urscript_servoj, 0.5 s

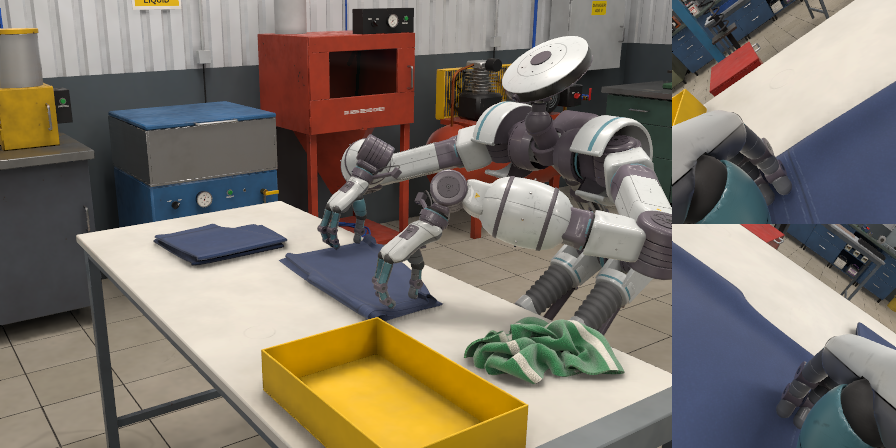R joints 98 51 -51 125 -131 94 -122, 715 -180 38, -1 0 -100, 100 1 -1, 50, tips 22 23 153, 30 94 155, 6 93 154. L joints 112 52 -67 106 55 -79 51, 835 228 40, -1 -1 -100, -100 0 1, 50, tips 22 -23 153, 30 -93 155, 6 -93 155. Torso joints 239. Base. Camera 1753 1448 658, -50 -81 -29, -85 53 -1
servoj([1.7076, 0.8843, -0.8969, 2.1731, -2.2855, 1.6378, -2.1332]) # right
rq_move(147) # right
set_thumb([0.022, 0.023, 0.153]) # right
set_index([0.030, 0.094, 0.155]) # right
set_middle([0.006, 0.093, 0.154]) # right
servoj([1.9618, 0.9001, -1.1699, 1.8452, 0.9606, -1.3776, 0.8923]) # left
rq_move(149) # left
set_thumb([0.022, -0.023, 0.153]) # left
set_index([0.030, -0.093, 0.155]) # left
set_middle([0.006, -0.093, 0.155]) # left
set_torso([0.239])
set_base([0.000, 0.000, 0.0000])

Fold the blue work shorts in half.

servoj([1.6877, 0.8890, -0.9063, 2.1752, -2.3080, 1.6163, -2.1288]) # right
set_index([0.030, 0.093, 0.155]) # right
set_middle([0.006, 0.094, 0.154]) # right
servoj([1.9452, 0.9029, -1.1722, 1.8470, 0.9444, -1.3627, 0.8970]) # left
set_thumb([0.021, -0.022, 0.153]) # left
set_index([0.030, -0.094, 0.155]) # left
set_middle([0.006, -0.094, 0.155]) # left
set_base([0.000, 0.000, 0.0001])
